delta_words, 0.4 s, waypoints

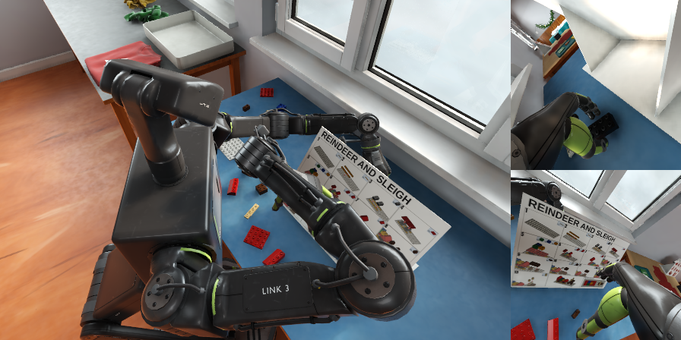R 94 618 423, 0 100 0, 100 0 8, 96, tips 15 -12 123, 21 106 124, 4 106 125, -13 107 122, -28 104 102. L 363 846 652, 0 100 0, -33 0 94, 44, tips 15 -17 124, 24 -76 125, 6 -76 125, -10 -40 66, -22 -39 60. Base. Camera 875, -2 75 66, 100 2 0

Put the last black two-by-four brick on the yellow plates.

R right 0 L right 1 down 7 tipaway 0 close 15t500493500i500509500m500509500r500500500l500500500 B500500500
